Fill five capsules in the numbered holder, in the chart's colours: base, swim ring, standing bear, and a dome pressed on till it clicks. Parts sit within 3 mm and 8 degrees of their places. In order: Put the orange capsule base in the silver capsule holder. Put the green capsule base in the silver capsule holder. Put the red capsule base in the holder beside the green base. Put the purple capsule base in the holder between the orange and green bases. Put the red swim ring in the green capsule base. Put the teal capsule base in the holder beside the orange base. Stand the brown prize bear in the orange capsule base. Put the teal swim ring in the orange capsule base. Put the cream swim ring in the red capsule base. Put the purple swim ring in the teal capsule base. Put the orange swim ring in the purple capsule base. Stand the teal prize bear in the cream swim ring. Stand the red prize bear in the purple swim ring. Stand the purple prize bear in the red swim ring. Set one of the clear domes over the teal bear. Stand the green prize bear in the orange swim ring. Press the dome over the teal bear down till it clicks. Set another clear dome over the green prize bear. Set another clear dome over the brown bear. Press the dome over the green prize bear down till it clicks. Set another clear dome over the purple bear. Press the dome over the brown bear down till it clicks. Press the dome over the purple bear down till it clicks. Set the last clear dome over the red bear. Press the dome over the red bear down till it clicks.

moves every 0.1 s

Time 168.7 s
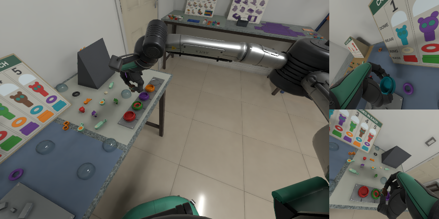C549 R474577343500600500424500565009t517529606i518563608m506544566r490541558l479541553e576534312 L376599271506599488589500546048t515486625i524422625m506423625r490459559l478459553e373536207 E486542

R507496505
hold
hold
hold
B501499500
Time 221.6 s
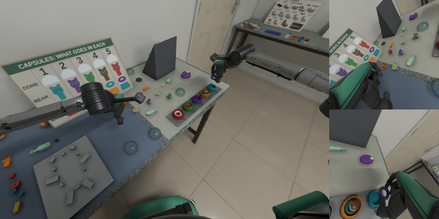C549 R571604399501600500493500600019t517523606i517570608m506544566r490542558l478541553e603543296 L458603330500600500516500401029t516484607i516423607m506457574r490460566l478461559e389551258 E486542

L443500485e470489455
L442500485499498500500e473487453
L442500484499498501500
L443499485500497501500
L443500485500497500500
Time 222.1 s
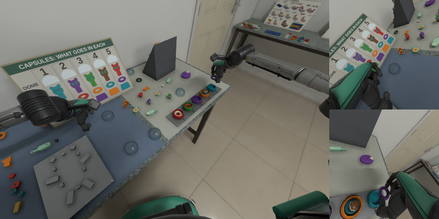C549 R571604399500600500493500600019t517523606i517570608m506544566r490542558l478541553e603543296 L429603323500600500520500402029t516484607i516423607m506457574r490460566l478461559e377545234 E486542

L443500485500498500500
L443499484500498500500
L443499485500498500500
L442499485500497500500
L442500485
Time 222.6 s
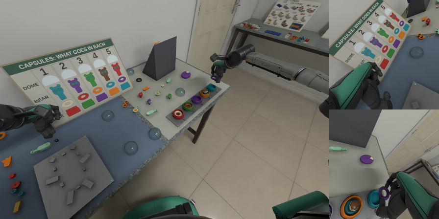C549 R571604399500600500493500600019t517523606i517570608m506544566r490542558l478541553e603543296 L400603315500600500524500403029t516484607i516423607m506457574r490460566l478461559e373538213 E486542

L443500485500497500500
L443499487500497500500
L442499490500497500500
L441500494
L441500499500498500500
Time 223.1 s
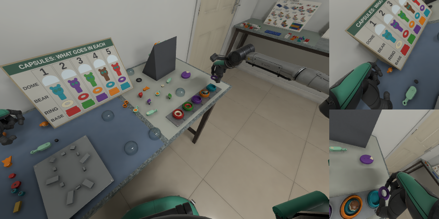C549 R571604399500600500493500600019t517523606i517570608m506544566r490542558l478541553e603543296 L370604310501600500528500404029t516484607i516423607m506457574r490460566l478461559e374534203 E486542

L441499504500498501500
L442500507500497501500
L444505508
L447508508500498500500
L457510507500498500500e499507524
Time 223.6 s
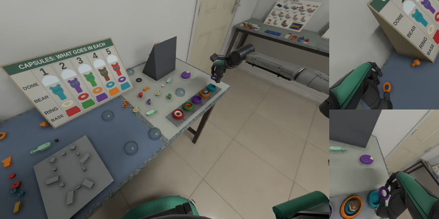C549 R571604399501600500493500600019t517523606i517570608m506544566r490542558l478541553e603543296 L341605313501600500532500405029t516484607i516423607m506457574r490460566l478461559e373538211 E486542

L470509505
L485505503
hold
hold
hold
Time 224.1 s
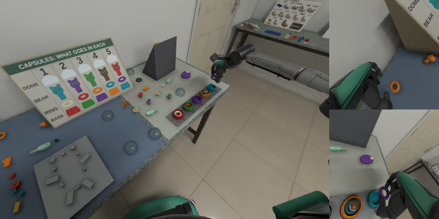C549 R571604399501600500493500600019t517523606i517570608m506544566r490542558l478541553e603543296 L333608314501600500533500405029t516484607i516423607m506457574r490460566l478461559e373539216 E486542

hold
hold
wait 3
R501506500 L501510501t500501500i500499500
R501514500 L502521501
R502522499 L502531501
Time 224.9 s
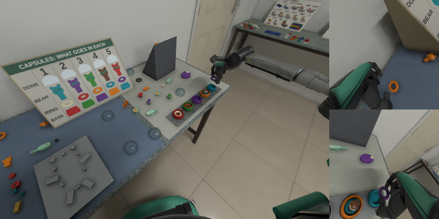C549 R572606399501600500493500600019t517523606i517570608m506544566r490542558l478541553e602544296 L333612315501600500533500406030t516484607i516422607m506457574r490460566l478461559e373540217 E486542

R503525499 L502532502
R503521499 L501529501
R502516499 L501522500
R501511499 L500511500
R500509500 L500504500
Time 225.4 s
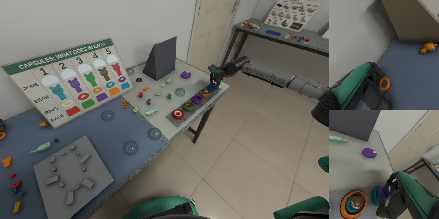C549 R573616399501600500493500600019t517523606i517570608m506544566r490542558l478541553e601547296 L334624315501600500533500406030t516485607i516422607m506457574r490460566l478461559e374544221 E486542

R500505500
hold
hold
hold
Rt500501500i500498499 Lt500495499i500505500
Rt499500500i500499500
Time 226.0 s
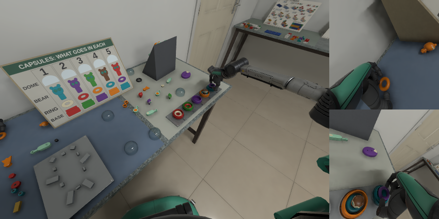C549 R573617399501600500493500600020t517523607i517571608m506544566r490542558l478541553e601547297 L334624315501600500533500406027t516482607i516424607m506457574r490460566l478461559e374544221 E486542

Rt500499500i500501500 Li500505500
Rt500498500i500502500 Lt501496500i501505500
Rt500497500i500502500 Li501505500
Rt500497500i500503500 Li501505500
Rt499496500i499505500m500500503r500500502l500499502 Lt500502500i500501500
